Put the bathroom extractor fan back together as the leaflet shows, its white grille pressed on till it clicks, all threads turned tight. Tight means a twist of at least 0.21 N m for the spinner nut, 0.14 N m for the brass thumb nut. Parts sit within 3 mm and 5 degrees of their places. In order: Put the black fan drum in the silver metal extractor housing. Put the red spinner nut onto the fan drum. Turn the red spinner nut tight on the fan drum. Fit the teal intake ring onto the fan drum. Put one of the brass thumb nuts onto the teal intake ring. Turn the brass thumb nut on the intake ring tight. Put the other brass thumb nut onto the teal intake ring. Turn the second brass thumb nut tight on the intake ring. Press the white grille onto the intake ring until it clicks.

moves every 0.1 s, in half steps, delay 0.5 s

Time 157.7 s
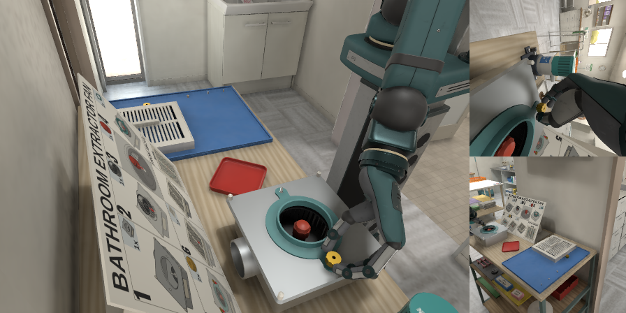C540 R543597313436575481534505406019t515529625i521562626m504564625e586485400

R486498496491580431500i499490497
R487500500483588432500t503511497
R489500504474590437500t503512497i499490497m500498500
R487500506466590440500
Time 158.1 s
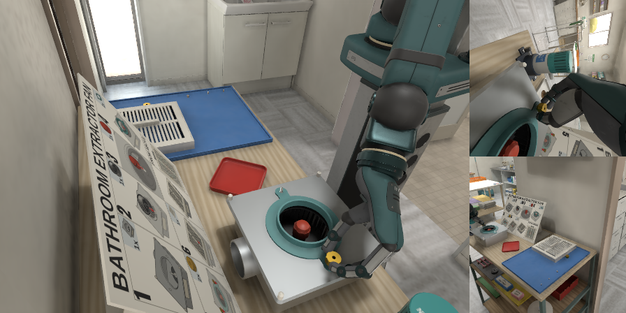C540 R543597313446584490522502403016t515530624i521561625m504561625e585485400

R489502510461590442500m500498499
R491504511455588444500t504512497
R494504513452580447500
R496504514454568452500t503508498i500493497m500499500
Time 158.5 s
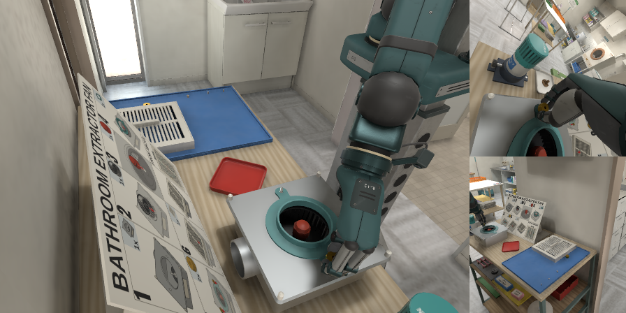C540 R542598313492600501464498407013t514532624i521561626m504560624e582487400

R499502509471540470500t502509498
Rt503511497i500492497
R501500502499502498500t503513496m500495498
R501500502t503514496
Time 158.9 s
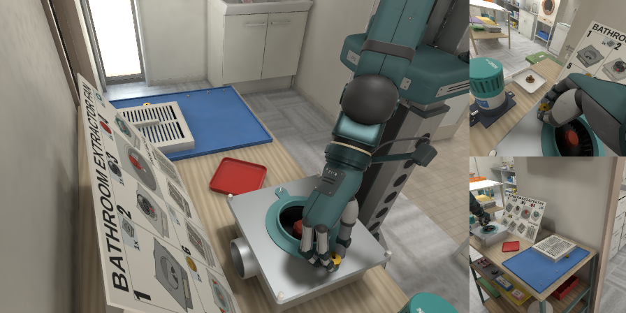C540 R542598313526590465413505450013t514531624i521560626m504560624e580486402

Rt502511497i499494498m500496499
R501500502504496501500t501504500i500498500m500499500
R502500499508490506500t500499500i500501500m500501500
R501498497519476517500t500497500i500503500m500504500
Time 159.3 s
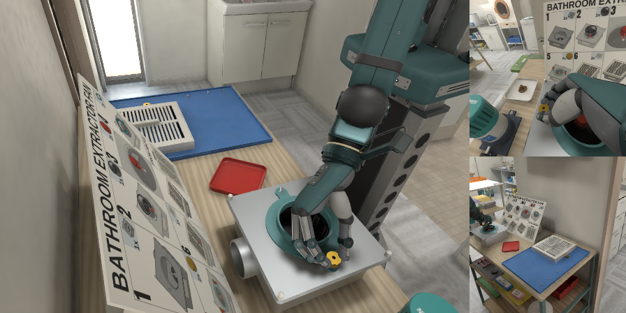C540 R541597314528572437404517478016t514530625i521560625m504562625e579486402

R502496495529460528500t500495499i500505499m500506500
R503496490538440542500i500504500m500504501
R504496488545422550500t500498500i500504500
R506496487545414556500t501500500
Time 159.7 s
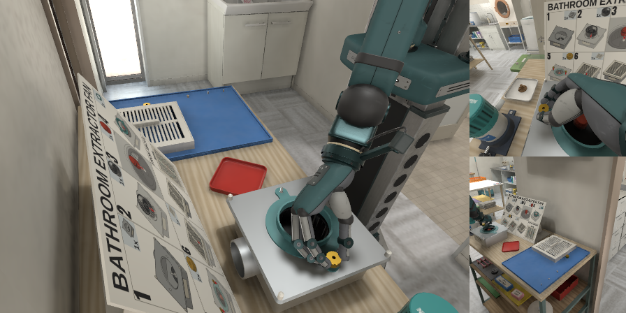C540 R541598314528574439404517476017t514529625i522560626m504562625e579486402

R509496490537410559500t501501500
R513498494530410562500i500501500
R514500497524410564500
R515500499517412568500t500501500
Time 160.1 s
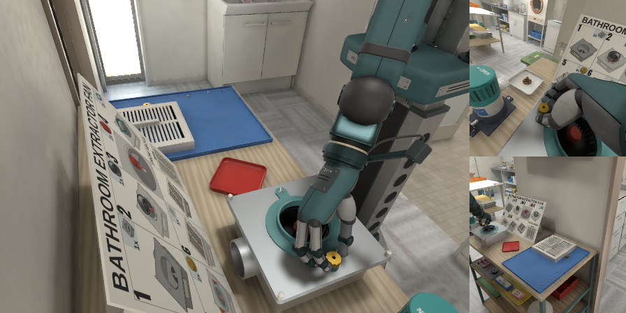C540 R541598314524592469416503445026t514525624i522565625m504567625e580486402

R516502503510418571500
R512502504503430569500
R508502506499448558500
R504502505499472534500
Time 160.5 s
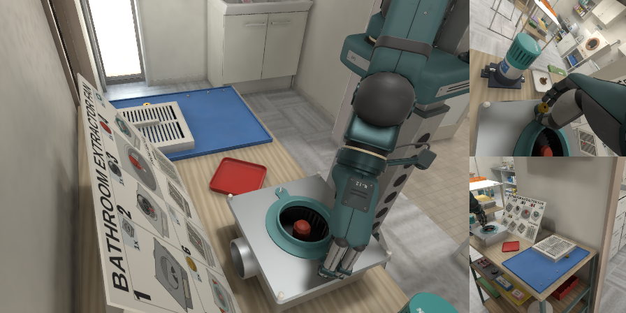C540 R542598313487599501470497405027t515525624i522567625m504567625e582487400

R501502502
hold
R500500500500500500500
hold
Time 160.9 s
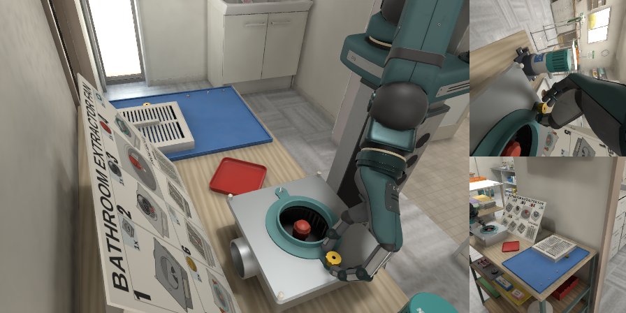C540 R543597313442580486527503404026t515526624i522567625m504567625e585485400

Rt500504500i499496500m500495500
hold
R500500500499502498500t500504500i500496500m500494500
R498500501501504496500t500501500i500496500m500495500
R497498499501506491500t500499500i500496500
R497498497502516480500t500502499i500499499m500499499
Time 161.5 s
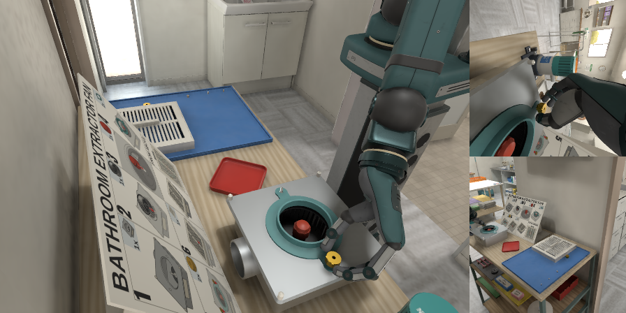C540 R543597313436574481534506406026t515526624i522567625m504567625e586485400

R495498498502528468500t501508498i500497499m500499499
R490498497499548449500t501513497i500494498m500497498
R488498496497568436500t501511498
R489498498491580431500t502507498i499495498m500498499
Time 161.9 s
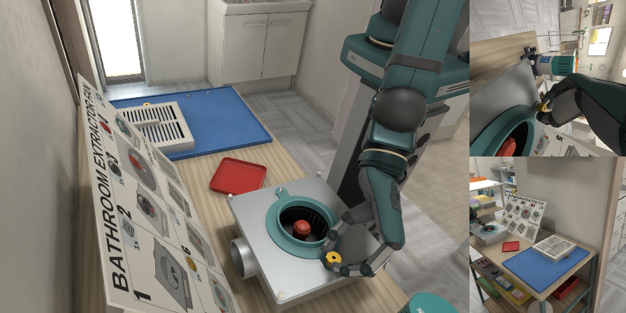C540 R543597313437575482533505406017t515529624i521563625m504560626e586485400

R487500500483588432500t503507498
R489500504474590437500t504509497i499494498
R489500506466590440500t504510497i500493498m501498499
R491502510461590442500
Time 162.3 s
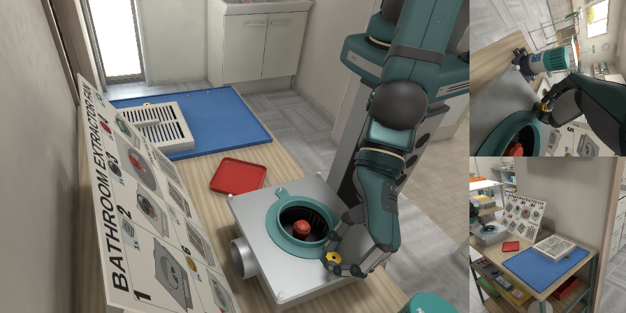C540 R542597313455589495512500401014t514531624i521562625m504559625e584485400

R493504511455588444500
R495504510452580447500i499493498
R497504510455568454500t504511497m500498500
R500502506471540472500
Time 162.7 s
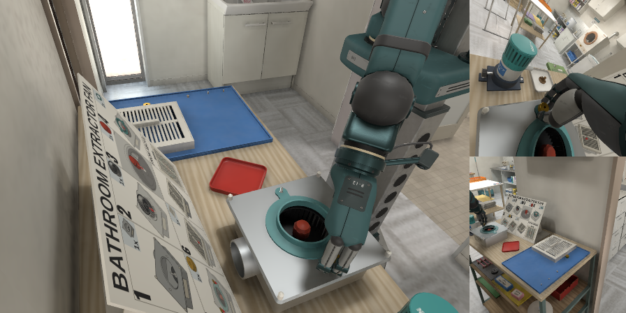C540 R542598313503600496449498414013t513532624i521562625m504558624e581486400

R501502502489514491500
R501502497497502499500
hold
Rt503510498i500496499m500499501
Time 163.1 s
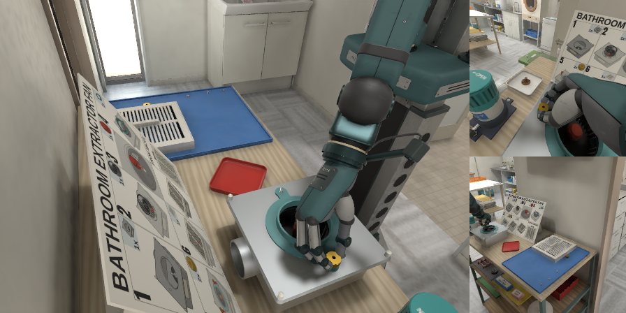C540 R541598314528584453408510463013t514531624i521561625m505558623e580485402

R503500497503496503500t501503499i500499499m500499500
R502500495506490506500t500499500i500501500m500501500
R504500492516476516500t500497500i500503500m500504500
R503498490527460529500t500497500i500504500m500505500
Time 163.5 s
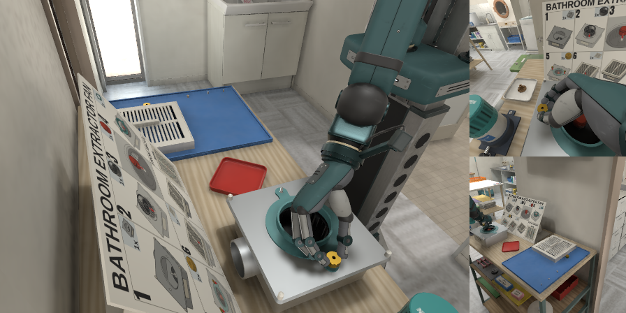C540 R541597314528573437404518478014t514530624i521561625m505558623e579486402

R504496488538440542500
R506496487544422553500t500499500
R507496489543414557500t501500500i500502500m500504501
R509498490539412556500
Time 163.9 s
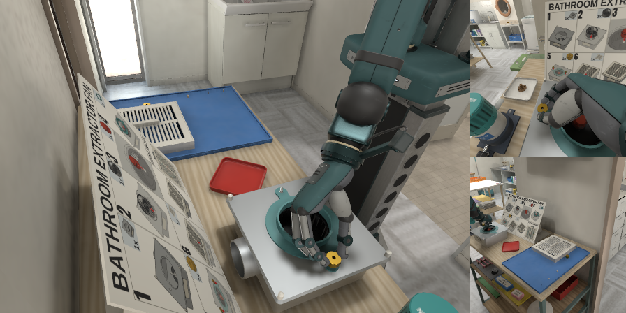C540 R541597314528575440404517475015t513529624i521561625m504558623e579486402

R513498494532410561500i500502501m500504502
R514500497525408565500t501500500
R513500500515412569500
R513502502510418571500
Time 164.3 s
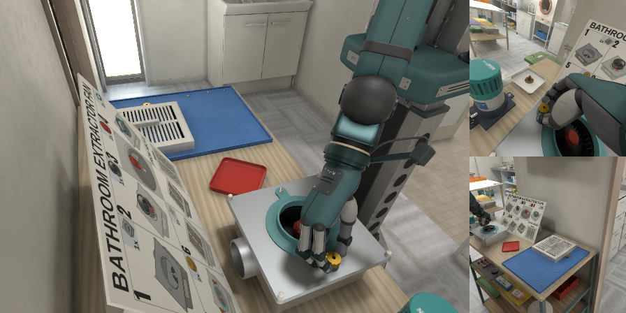C540 R541598313521594475421501439022t513526624i521565625m504562623e580486401

R512502504503432569500
R510502505499448558500
R506502504499472534500
R501502502499490511500
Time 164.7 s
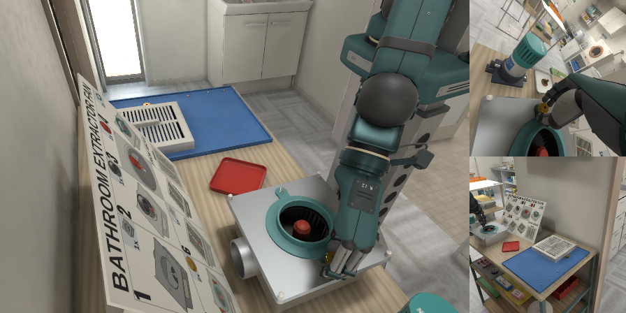C540 R542598313481598502479498402026t514526624i521568625m504567625e582486400

hold
hold
Rt500504501i500494500m500495500
R498498501499502498500
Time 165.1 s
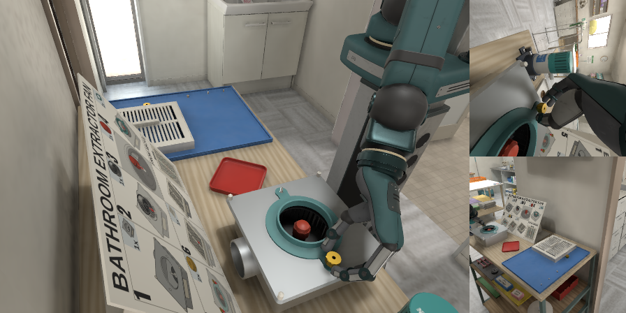C540 R543597313439577484531504405026t515526624i521568626m504567625e585485400

R498498501501504496500t500505500i500494500m500495500
R500500500501506491500t500502500
R497500499502516480500t501506498i500496498m500499499
R495498498502528468500t501511497i500493498m500498499
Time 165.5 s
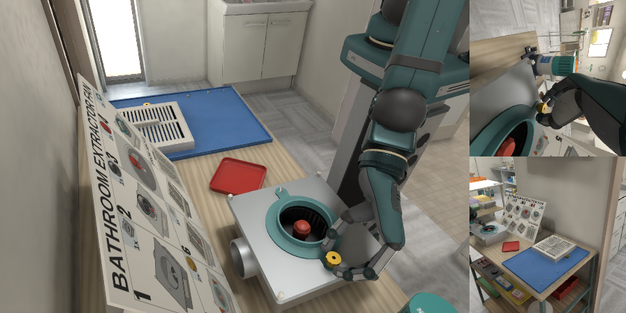C540 R543597313436574481534506406025t515526624i521567626m504567625e586485400

R492498496499548449500t502514496i499491497m500497499
R490498495497568436500m500498499
R486498496491580431500t503513496i499490497m500497499
R487498500483588432500
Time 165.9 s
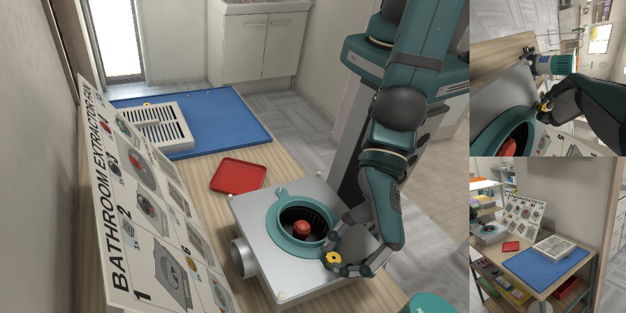C540 R543597313439578484530504405017t515529625i521562626m504561625e585485400

R489500504474590437500t504513496
R489502506466590440500
R491502510461590442500
R491504511455586444500
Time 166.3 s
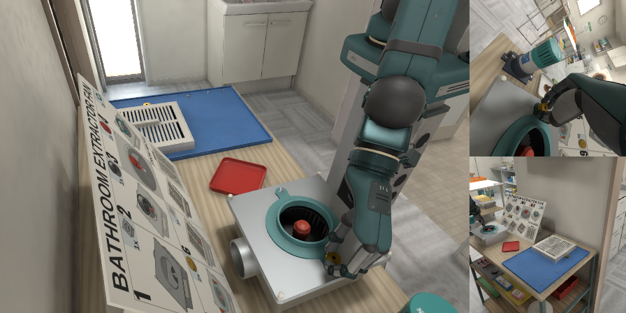C540 R542597313473596501489498401014t513531624i521561625m504560624e583486400

R494504513452580447500
R496504512454568452500
R498502507473540471500
R499500504492514488500
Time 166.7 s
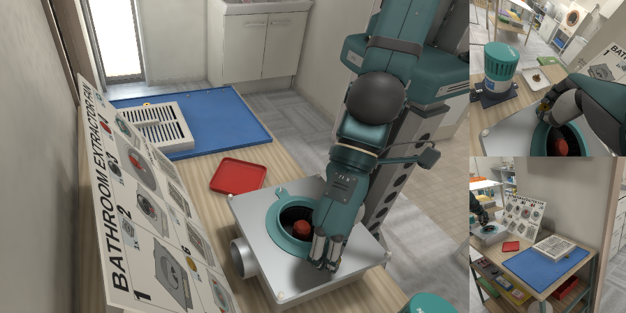C540 R542598313517597482428500431013t514532624i521561626m504560624e581486401

Rt505514496i499492497
R501500502500500500500
hold
hold
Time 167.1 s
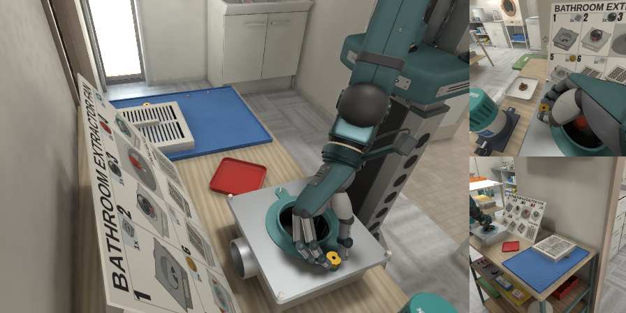C540 R541598314528574439404516475015t514531624i521560625m504562625e579486402

R503500501503496501500t503511497i500495498
R502500499508492506500t501504499i500498499m500499499
R501498497518478515500t500499500i500501500m500501500
R502496495529460528500t500497500i500503500m500504500
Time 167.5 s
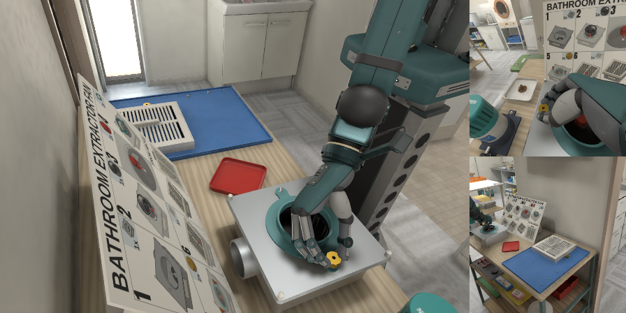C540 R541598314528573437404518478016t514530624i521560625m505562625e579486402

R503496490540438541500t499495500i500504500m500506501
R504496488546422552500m500504500
R508496487542414555500t500499500i500504500m500502500
R509496490537412557500
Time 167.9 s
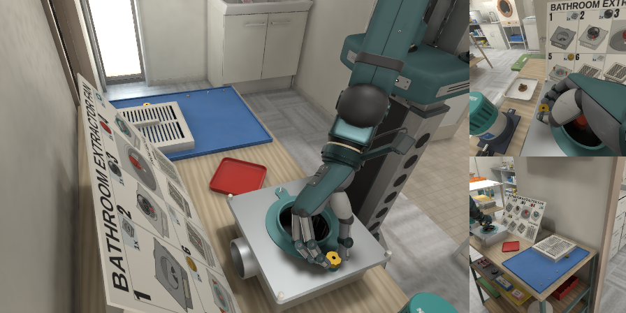C540 R541598314528576442405515473017t514529624i521561625m505562625e579486402

R513498494532410561500t501501500
R514500497527408565500
R513500500517412568500
R514500504508418571500
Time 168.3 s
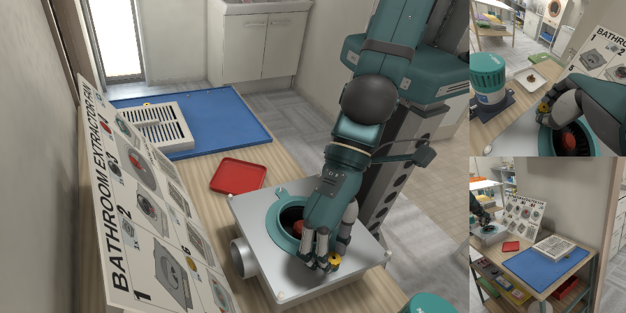C540 R541598313518596480426500433026t514525624i521565625m505567625e580486401

R512502504502432567500
R510504505499448558500
R506504504499470534500
hold
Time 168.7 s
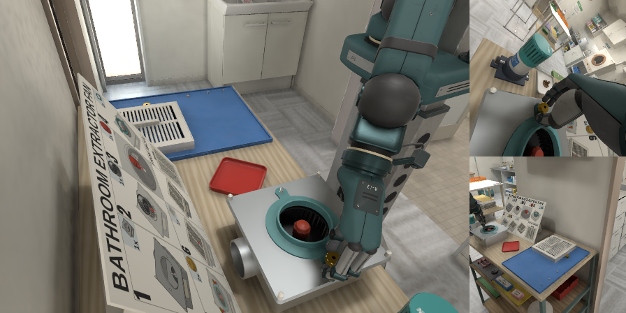C540 R542598313475597501487498401026t515526624i521567625m505567625e582486400

hold
hold
Rt500505500i500496500m500495500
R500498500499502498500
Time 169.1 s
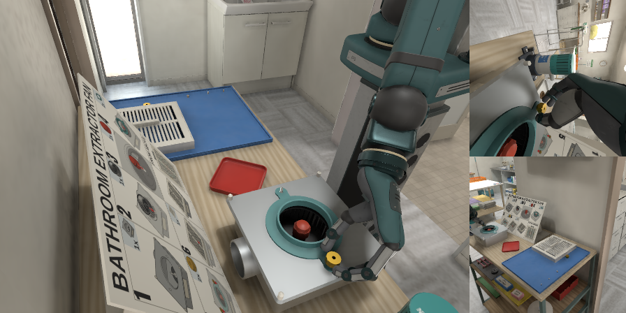C540 R543597313437576482533505406026t515526624i521567625m505567625e585485400

R497498499501504496500t500505500i500496500m499495500
R497500499501506491500t501500500i500495500m499495500
R497500499500516483500t500499500i500498500m500496500
R495498498502528468500t500506498i500498499m500500499
R490498495499548449500t501511497i500495498m500500499
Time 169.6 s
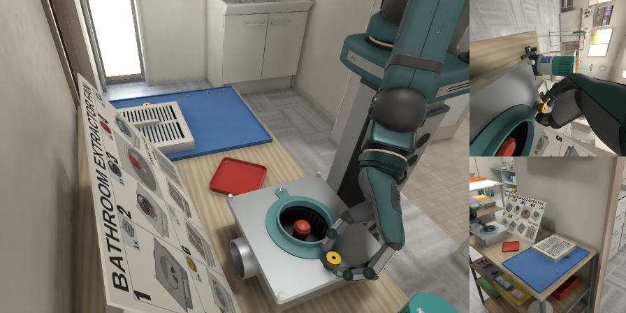C540 R543597313436574481534506406024t515527624i521566625m505566625e586485400

R488498496497568436500t501514496i500493497m500499498
R489498498491580431500i499493498m500498499
R487498500483588432500t503508498i499495499m500499500
R488498502474590437500t504509498i499494498
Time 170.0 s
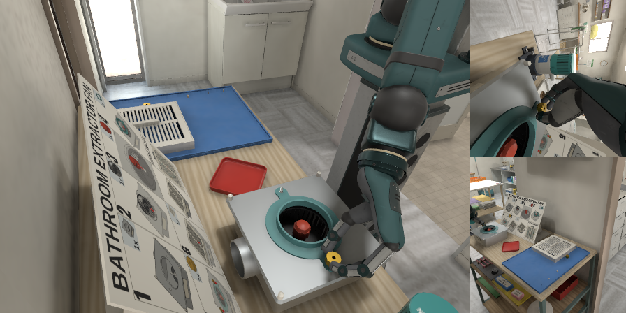C540 R543597313441579485528504404017t515529625i521562626m504560625e585485400

R489500506466590440500t504510498i500493498
R491502510461590442500t504511497i500492497m500499499
R493502511455588444500
R495504510452580447500t505511497
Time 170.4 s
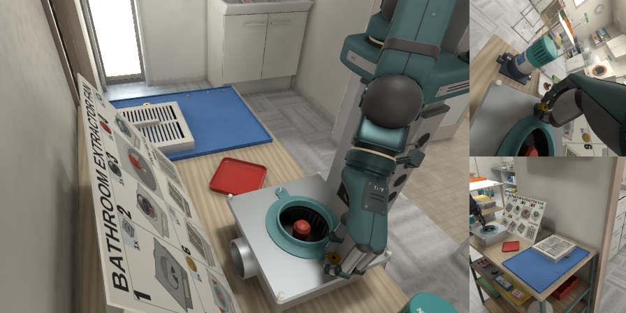C540 R542598313480598502481498402013t513532624i521562625m504559624e583486400

R497504510455568454500
R498502507471540472500
R499502503488514489500
hold
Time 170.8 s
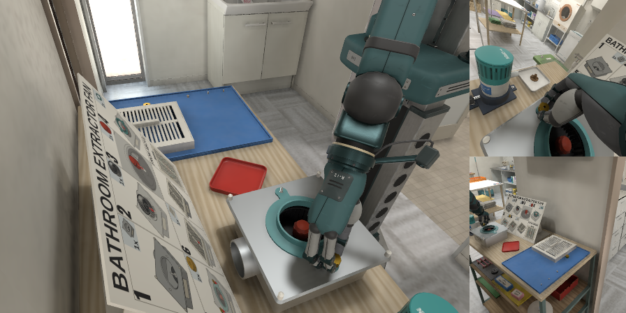C540 R542598314521595477422502437013t513532624i521562625m504559624e580486401

R499502498500500500500t505513496i499494498m500500501
Rt504510497i499496499
R501500497503496503500t501504499i500499499
R501500497506490506500t500499500i500501500m500502500
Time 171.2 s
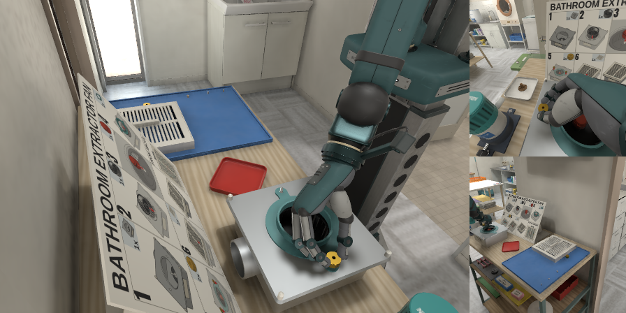C540 R541597314528574439404518477014t514531624i521561624m504559623e579486402

R502500495516478516500t500497500i501503500m500504500
R501498491529460528500t500497500i500504500m500505500
R502496489538440542500
R506496487543422551500t500498500i500501500m500502501
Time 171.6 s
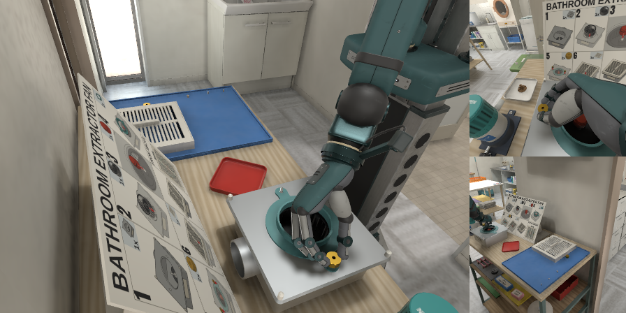C540 R541597314528573438404518478014t514530624i521561624m504558623e579486402

R509496489543414557500t501499500i500501501m500503502
R509496490537410559500i500502501m500503502
R511498494532410561500t501500500m500503502
R514500497526410563500t501500500m500502501
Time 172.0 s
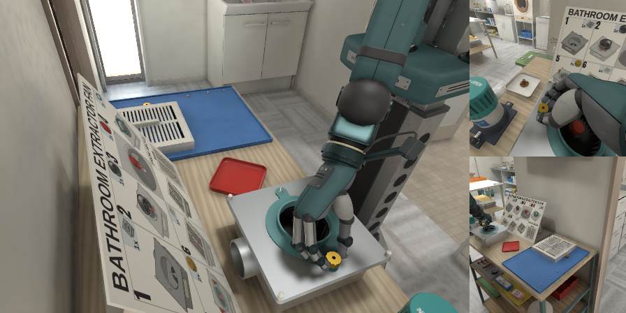C540 R541598314527586457410508458021t513527624i521564624m504562622e579486402

R515500499517412568500
R514502504508418573500
R513502506503430569500
R508502506499448558500
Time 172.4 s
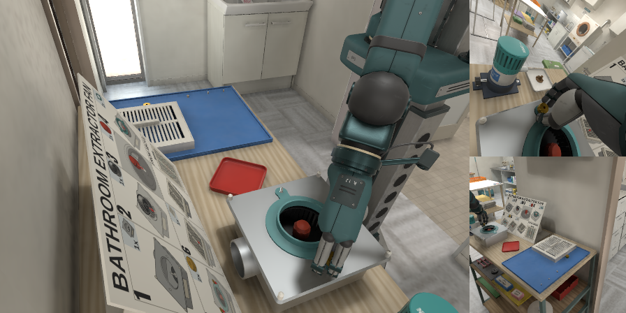C540 R542598313500600497454497411025t514526624i521566625m504566625e581487400

R505504502499472534500
hold
hold
R499500503500500500500
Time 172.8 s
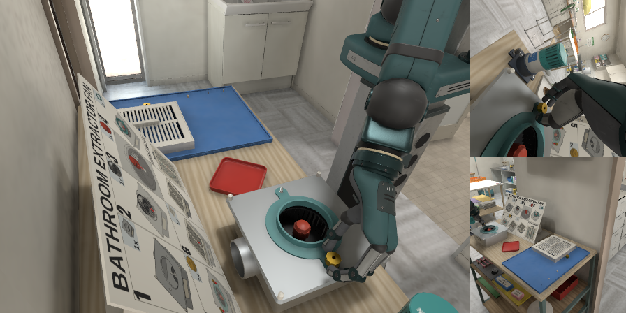C540 R542597313450586492517501401026t515526624i521567625m504567625e584485400

hold
R500498500t500505500i500496500m500495500
hold
R500500500499502498500t500505500i500495500m500495500
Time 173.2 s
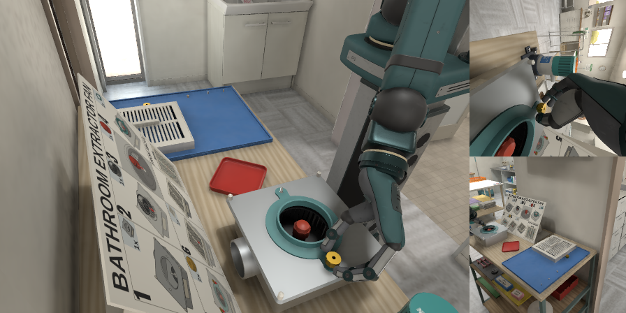C540 R543597313436574481534506406026t515526624i521567625m504567625e586485400

R500500500501504496500t500499500i500495500m500495500
R497500499501506491500t500501500i500499500m500499500
R497498499502516480500t501506498i499497499m500499499
R495498498502528468500t501512497i499495498m500499499
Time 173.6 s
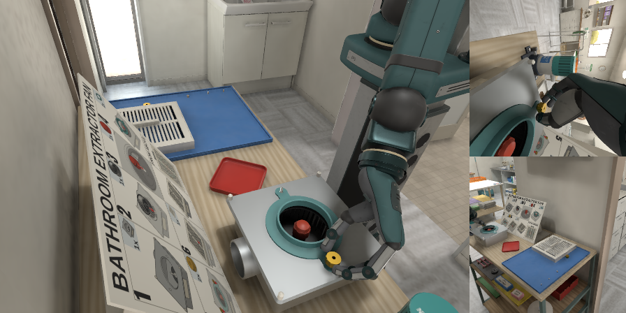C540 R543597313436574481534506406021t515528624i521565625m504565625e586485400

R490498495499548449500t502514496i499492497m500497498
R490498495497568436500
R488498496489580432500
R485500501483586432500m500498500
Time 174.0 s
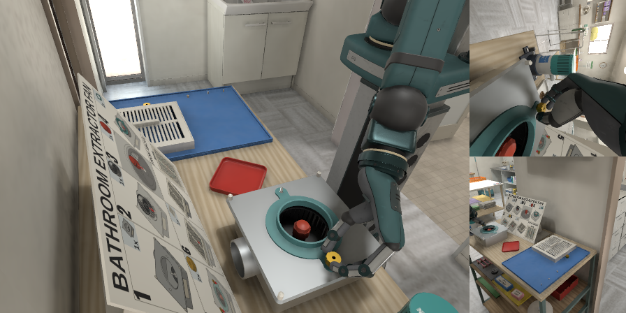C540 R543597313439578484530504405017t515529625i521562626m504560625e585485400

R486500503474590437500
R489502506466592440500i500492498
R491502510461590442500
R493504511455586444500
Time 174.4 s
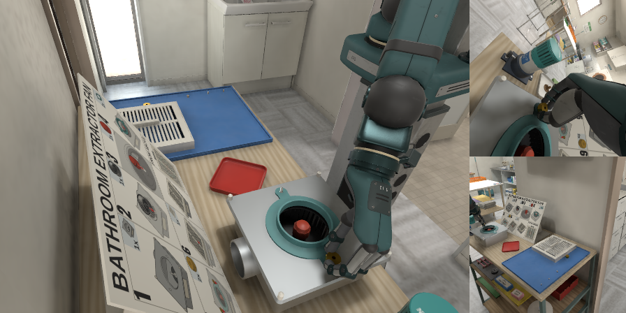C540 R542597313473596501490498401014t513531624i521561625m504559624e583486400

R495504510452580447500
R496504512456568452500
R496504508472540469500t504512497m501495498
R499502504490514489500
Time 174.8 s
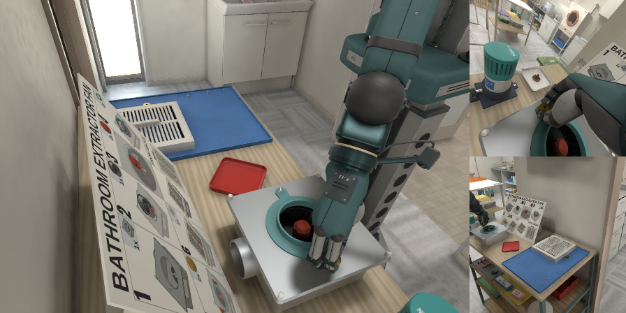C540 R542598313517597482428500431013t514532624i521562625m504559624e581486401

hold
hold
hold
hold
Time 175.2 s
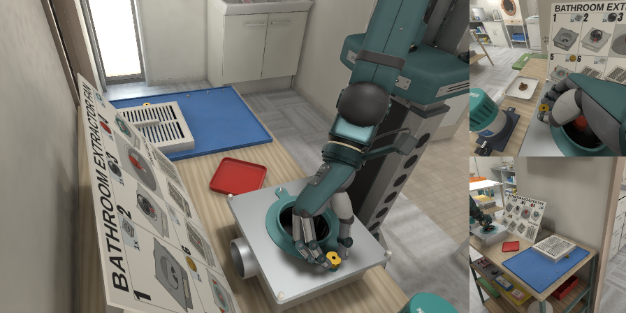C540 R541597314528575440404516475016t513531624i521561625m504562625e579486402

R502500499503496501500t503507498i500497499m500497499
R501500497508492506500t499500500i500500501m499500500
R501498496518478515500t500498500i500502500m500502500
R502498493528460526500t500496500i500504500m500505500
R503496490538440542500t500496500i500504499
R504496488544422553500m500504500
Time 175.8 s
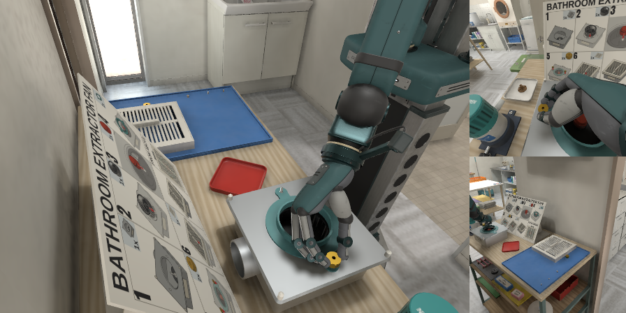C540 R541598314528573437404518478016t513530624i521560625m505562625e579486402

R506496487542414555500t501499500i500503500
R509496490537412557500t501500500
R513498494530410562500t501501500
R514500497524410564500t501501500
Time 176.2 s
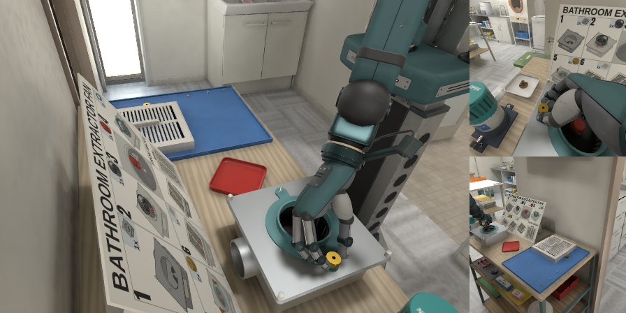C540 R541598314528583453408510463020t513528624i521563625m505564625e579486402

R515500499518412570500
R516502503510416573500
R512502504502432567500
R508502506499448558500
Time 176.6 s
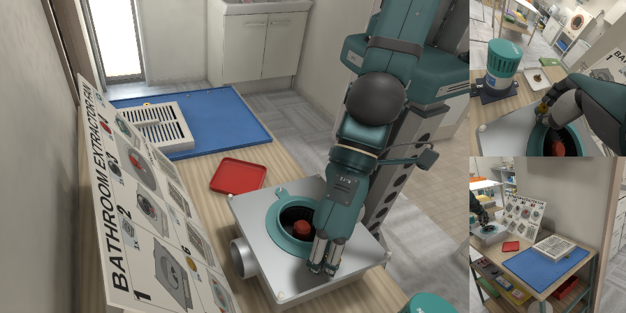C540 R541598313505600494446498416027t514525624i522567625m505568625e581487400

R504502505499472534500
R501502502
hold
R500500500500500500500
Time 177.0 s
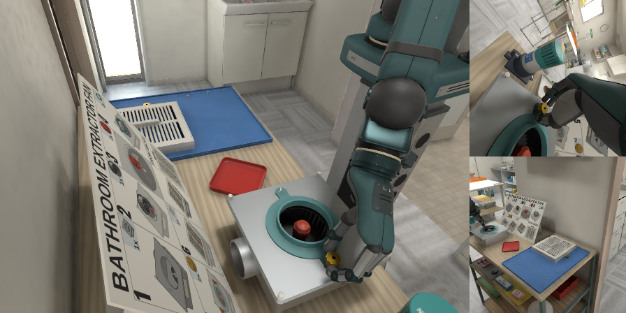C540 R542598313456589495511500401026t515526624i522567625m505568625e584485400

hold
Rt500505500i500496500m500496500
hold
R500500500499502498500t500505500i500495500m500496500
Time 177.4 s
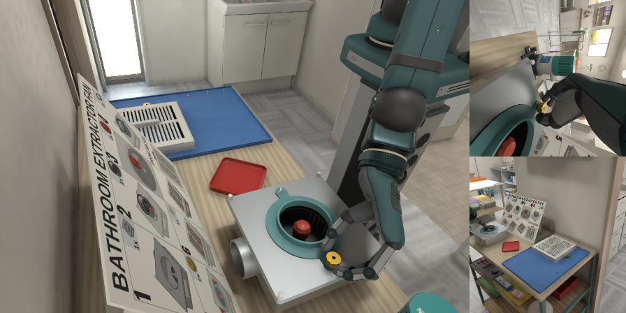C540 R543597313436574481534506406026t515526624i522567625m505568625e586485400

R500500500501504496500t500499500i500495500m500496500
R497498499501506491500t500499500i500498500m500496500
R497498497502514482500t500502500m500498501
R495498498502526470500t501507499i499496499m499500500
R490498497499548449500t501512497i499493498m500499499
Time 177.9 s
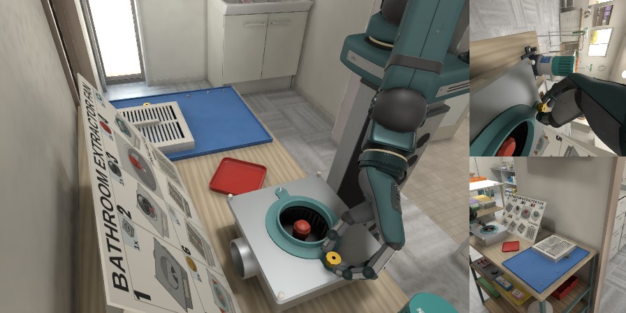C540 R543597313436574481534506406020t515529625i522564625m505565625e586485400

R488498496496570434500t502514496i499491497m500498498
R486498496490582429500t502509498i500493498m500500499
R487500500483586432500t503507498i500494498
R489500504474590437500t503508498
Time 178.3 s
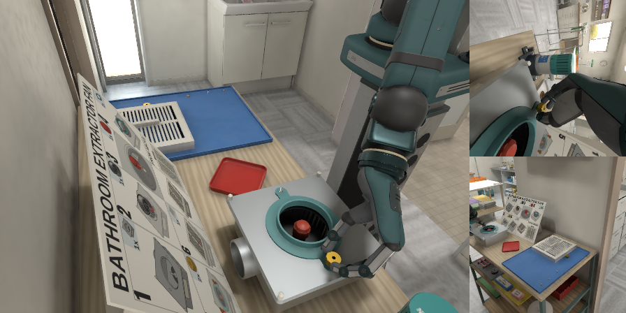C540 R543597313441579485529504404018t515529625i522562626m505561625e585485400

R489500506466592440500t504509498i499493498m500499500
R491502510461590442500t504510497i499492497
R493502511455586444500t505512497i499491497
R496504512452580447500
